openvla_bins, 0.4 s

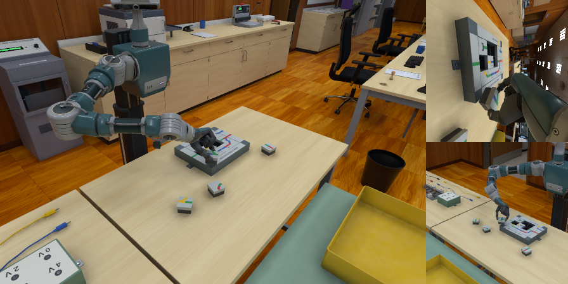R -5 44 1012, 63 72 31, 18 -52 84, 26, tips 15 19 124, 16 75 126, 6 45 63, -10 43 56, -22 42 51. Base. Camera 1515, 4 -85 -53

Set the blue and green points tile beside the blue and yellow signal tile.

133 107 163 130 81 97 30 129 127 129 128 128 128 128 128 128 128 128 128 128 128 128 128 128 128
